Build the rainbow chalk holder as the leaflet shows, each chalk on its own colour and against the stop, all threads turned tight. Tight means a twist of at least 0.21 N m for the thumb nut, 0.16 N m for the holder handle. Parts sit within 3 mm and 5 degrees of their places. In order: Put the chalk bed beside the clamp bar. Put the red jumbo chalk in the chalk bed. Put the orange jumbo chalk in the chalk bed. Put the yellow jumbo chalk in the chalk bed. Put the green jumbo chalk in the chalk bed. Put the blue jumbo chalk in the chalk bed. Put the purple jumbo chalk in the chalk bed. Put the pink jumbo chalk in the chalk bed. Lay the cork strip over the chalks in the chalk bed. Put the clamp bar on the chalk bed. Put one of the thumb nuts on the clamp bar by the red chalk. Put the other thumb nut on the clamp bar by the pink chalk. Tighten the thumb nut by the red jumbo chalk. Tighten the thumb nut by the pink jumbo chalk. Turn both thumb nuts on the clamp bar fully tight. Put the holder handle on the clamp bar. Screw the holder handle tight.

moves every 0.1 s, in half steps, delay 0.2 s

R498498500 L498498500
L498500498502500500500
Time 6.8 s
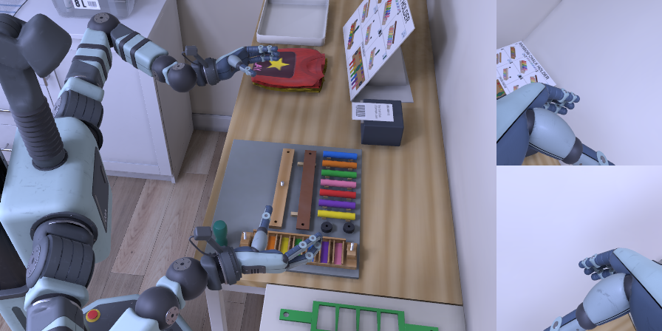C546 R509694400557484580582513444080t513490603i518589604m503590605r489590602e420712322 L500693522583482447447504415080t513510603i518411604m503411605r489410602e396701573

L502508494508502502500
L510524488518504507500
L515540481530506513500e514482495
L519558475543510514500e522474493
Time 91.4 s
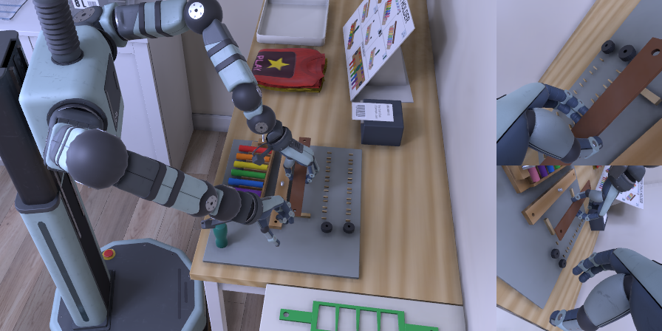C546 R506745438548585477543500590051t513508605i520571605m505571605r492534556e433650401 L517762497501600500401501516027t513481604i520442605m505441605r492465547e463670549

L399490528500506502500e491472530
L423504521
L452518514500502500500
L478516509
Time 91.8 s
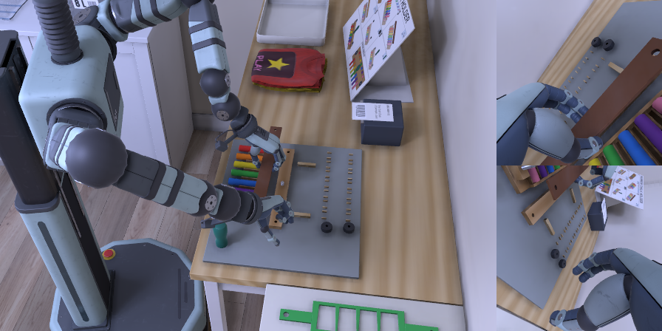C546 R506745438548585477543500590051t513508605i520571605m505571605r492534556e433650401 L496760503501600500402501519027t513481604i520442605m505441605r492464547e461664555

hold
hold
hold
L498504500
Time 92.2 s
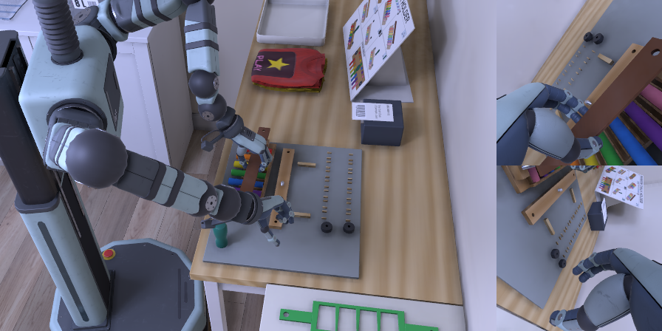C546 R507745438548585477543500590051t513508605i520571605m505571605r492534556e434650401 L492762504501600500402501520027t513481604i520442605m505441605r492464547e461664555

L498512500502498498500
L498514502
L498512502502500498500
L498508502502500498500
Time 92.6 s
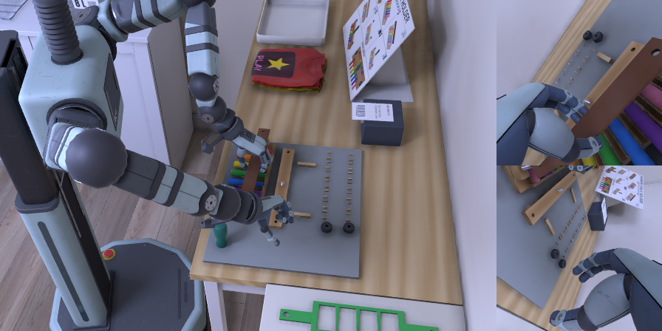C546 R506745438548585477543500590051t513508605i520571605m505571605r492534556e433650401 L492764504502600501402502519027t513481604i520442605m505441605r492464547e462666553

L498506502
hold
hold
hold
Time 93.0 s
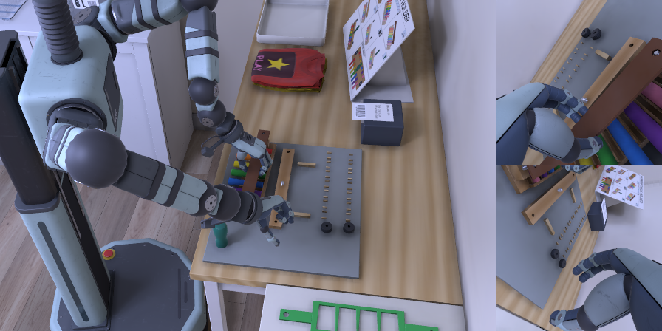C546 R506745438548585477543500590051t513508605i520571605m505571605r492534556e434650401 L492766504503600502402502519027t513482604i520442605m505441605r492464547e462667552

L498512502
L498524502
L498526502
L498520502t500490498i499505499m500504499
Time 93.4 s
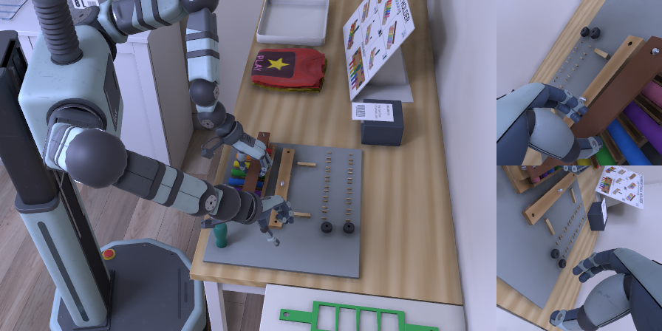C546 R506745438548585477543500590051t513508605i520571605m505571605r492534556e434650401 L492769504503600501402502519027t513482604i520442605m505441605r492464547e463669552

L498510502t500496500i500502500m500501500
L498504502t501500500i500499500m500499500
Lt501500500
Li500498500m500498501
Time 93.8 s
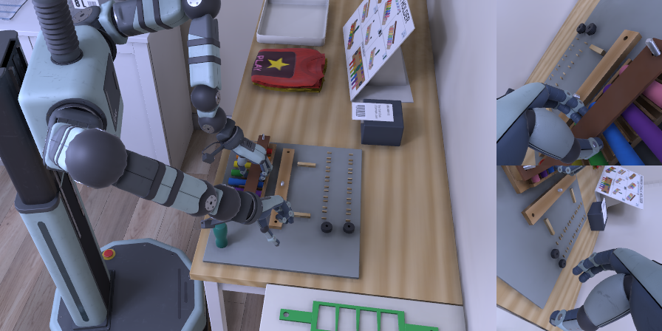C546 R506745438548585477543500590051t513508605i520571605m505571605r492534556e434650401 L492771504503600502402503519029t512483605i519442605m505442604r492464547e463671551

Lt500500499m500497501
Lt500502499i501495500m500495501
Lt500504499i501493500m500492501
Lt500503500i501493500m500492501
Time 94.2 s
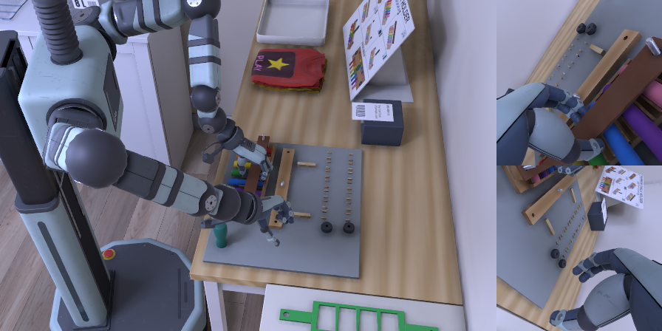C546 R506745438548585477543500590051t513508605i520571605m505571605r492534556e434650401 L492771504503600502402503519032t513485604i519440605m505441604r492464547e463671551

Lm499492501
Lt500500501i501496501
Lm499495502
Li501497501
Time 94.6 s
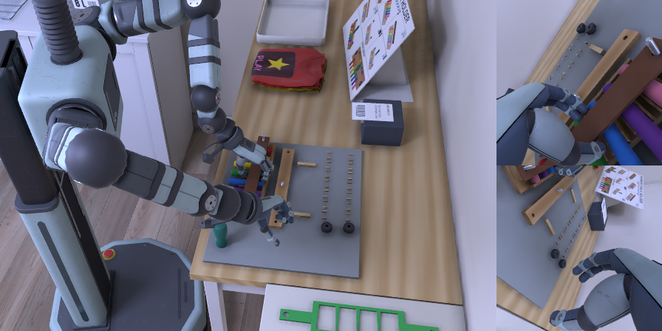C546 R506745438548585477543500590051t513508605i520571605m505571605r492534556e434650401 L492771504503600502402503519040t513488604i520435605m505435604r492464547e463671551

hold
Li500499500
Li500502500
L500498504t500501499i500501499m500497501r500501502
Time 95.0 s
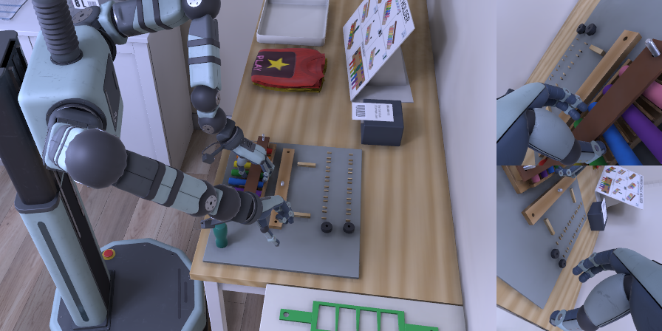C546 R506745438548585477543500590051t513508605i520571605m505571605r492534556e434650401 L492771504503600501402503519041t513487605i520433606m504433605r492464547e463671551

L512480502t500501500r500501504
L530466499498498502500m501499501r500502505
L560476492496498502500i500499500m501502499r500501505
L584500487496498504500r500501504
L572522489498498504500
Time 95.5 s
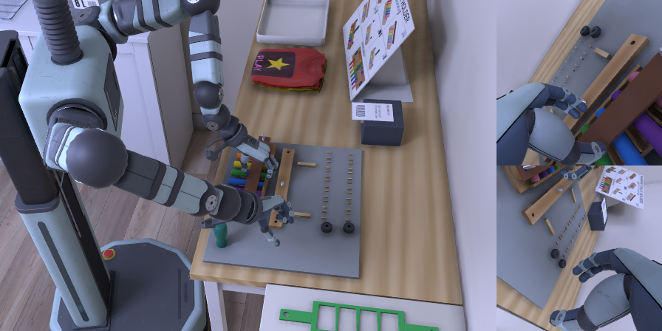C546 R506745438548585477543500590051t513508605i520571605m505571605r492534556e434650401 L497767504502600501402502518043t512488605i520434605m505431606r492466552e463669553

L542530494
L516520497
L502504500
hold
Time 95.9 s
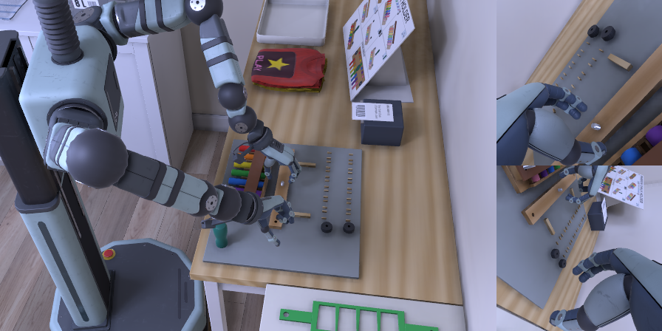C546 R507745438548585477543500590051t513508605i520571605m505571605r492534556e433650401 L511772501500600500402500517042t512488605i520433605m505433605r492467555e464675551

hold
L498512502
L498526502500498500500
L496528502
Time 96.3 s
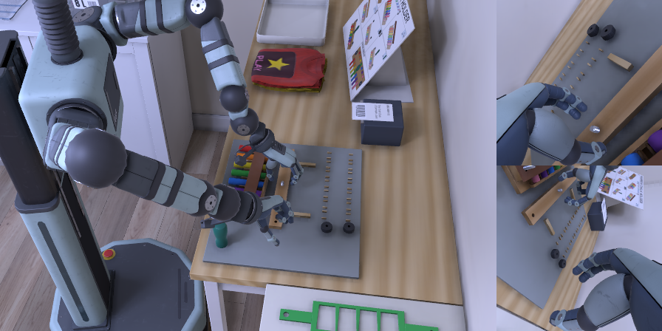C546 R506745438548585477543500590051t513508605i520571605m505571605r492534556e433650401 L511772501500600500402500517042t512488605i520433605m505433605r492467555e464676551

L496522502
hold
hold
hold
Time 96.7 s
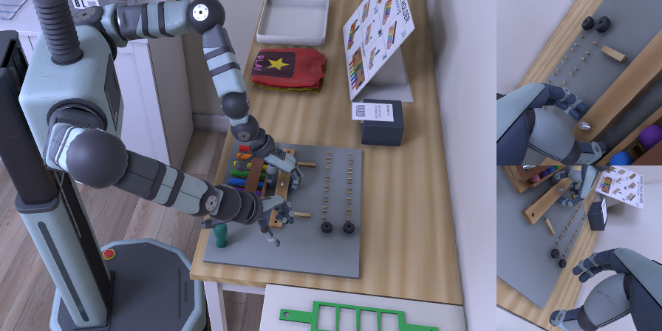C546 R506745438548585477543500590051t513508605i520571605m505571605r492534556e433650401 L510778501500600500401500516042t512488605i520433605m505433605r492467555e465680550

Lt500497500i500503501m500503501
L498500502t500495500i500505501m500504501
Li500505500m500505500
Lt500495500i500506500m500506500
Lt500495500i500506500m500506500
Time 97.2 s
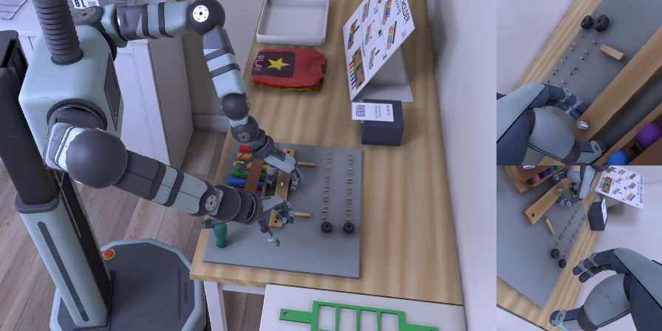C546 R506745438548585477543500590051t513508605i520571605m505571605r492534556e433650401 L511778501500600500401500516036t513485605i520437606m505436606r492467555e465680550

Li500506500m500505500
Lt500499500i500502500m500501500
Lt500494499i499503499m500503499
Lt501488497i499505498m500505498r500499498
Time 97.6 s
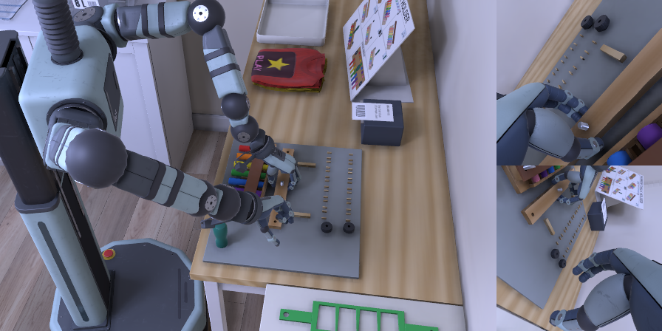C546 R506745438548585477543500590051t513508605i520571605m505571605r492534556e433650401 L510778501500600500401500516029t512483605i520441606m505441606r492467555e465680550

Lt501485496i499507498m500506497r500500497
hold
Li499508499m499506498r500500498
Lr500500498
Lr500500498
hold
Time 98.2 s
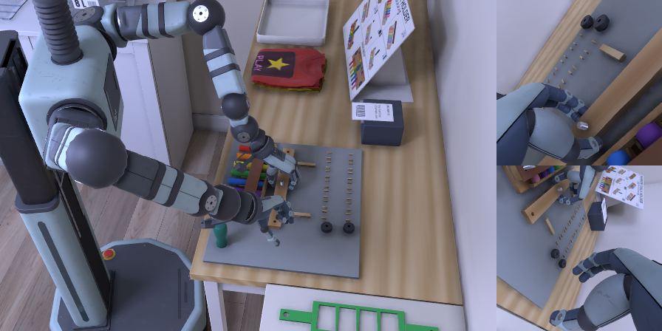C546 R506745438548585477543500590051t513508605i520571605m505571605r492534556e433650401 L510778501500600500401500516027t512482604i520442605m505441605r492466552e465680550

L498484502i499507498r500500498
L498458502e496476512
L490434504
L470418511500502500500r500499499
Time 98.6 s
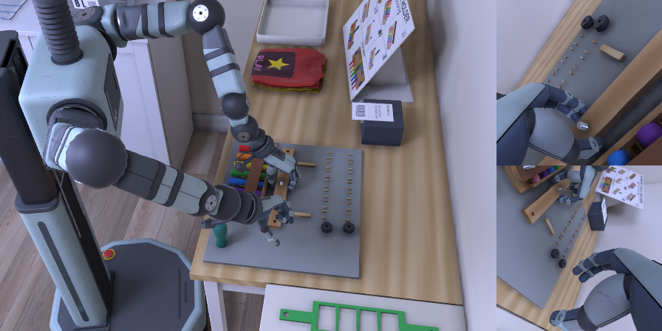C546 R507745438548585477543500590051t513508605i520571605m505571605r492534556e433650401 L510776502500600500401500517027t512482604i520442606m505441605r492466549e465677551

L447426520
L423450529500504500500
L425478531
L447504524498502500500r500499499
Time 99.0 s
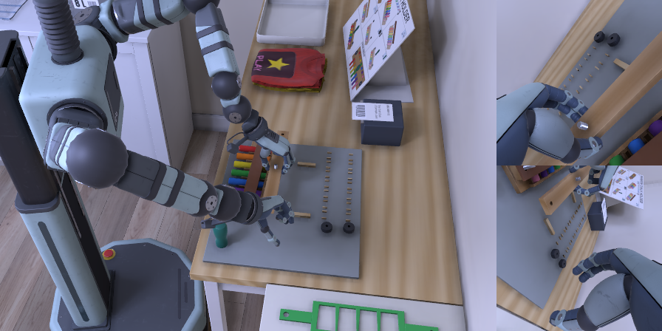C546 R506745438548585477543500590051t513508605i520571605m505571605r492534556e433650401 L502761504500600500402500518027t512482604i520442605m505441605r492465548e461664557

L470514513
L486510505
hold
hold
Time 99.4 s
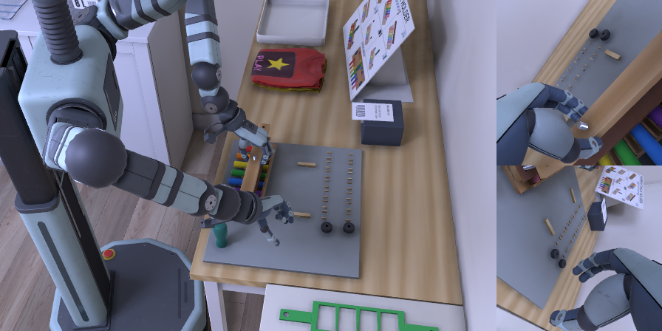C546 R506745438548585477543500590051t513508605i520571605m505571605r492534556e434650401 L493761509500600499402500519027t512482604i520442605m505441605r492464547e460663559

L498498502
L500502502
L500508502500500498500
L500512502
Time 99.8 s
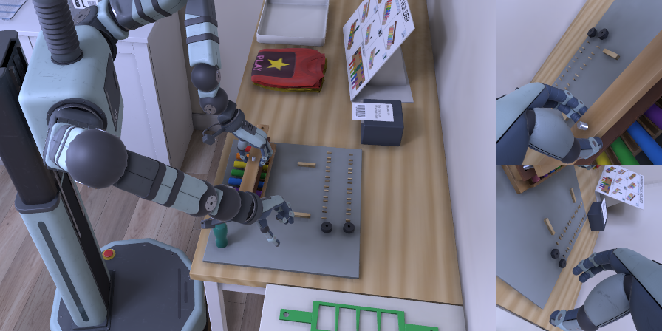C546 R506745438548585477543500590051t513508605i520571605m505571605r492534556e434650401 L492761509500600499402500519027t512482604i520442605m505441605r492464547e461663559

L500510502498500498500
L500508502
L498506502
L498504502
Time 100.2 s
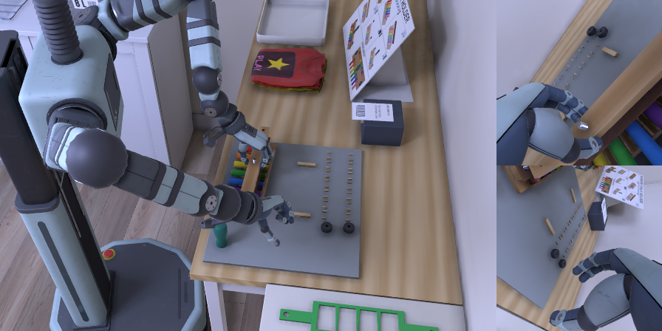C546 R506745438548585477543500590051t513508605i520571605m505571605r492534556e434650401 L493764509501600498402502519027t512482604i520442605m505441605r492464547e461665559

hold
hold
hold
L498498500500500498500
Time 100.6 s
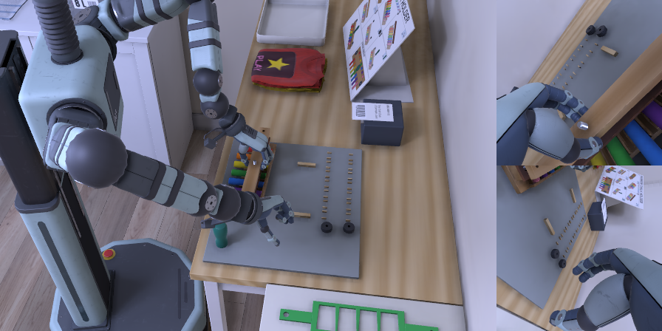C546 R506745438548585477543500590051t513508605i520571605m505571605r492534556e434650401 L493765509501600498402502519027t512482604i520442605m505441605r492464547e462665559

hold
hold
L498502502498498500500
hold
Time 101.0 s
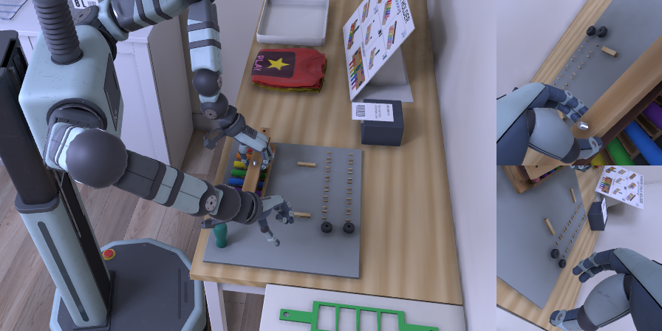C546 R506745438548585477543500590051t513508605i520571605m505571605r492534556e434650401 L493765508502600498402502519027t512482604i520442605m505441605r492464547e462665558

hold
hold
L498496502
L496496502498498502500
L496498502
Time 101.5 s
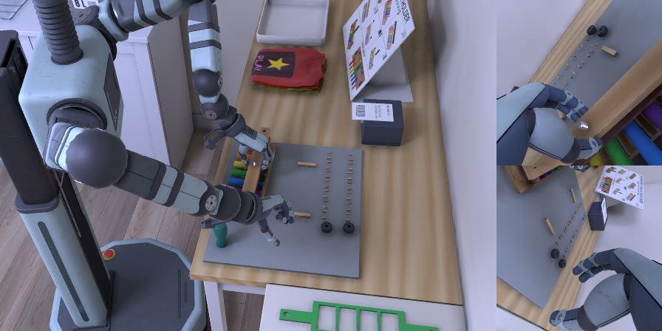C546 R506745438548585477543500590051t513508605i520571605m505571605r492534556e434650401 L493765509502600498402502519027t512482604i520442605m505441605r492464547e462666559

L498502502498500500500
hold
L498500502498500500500
hold
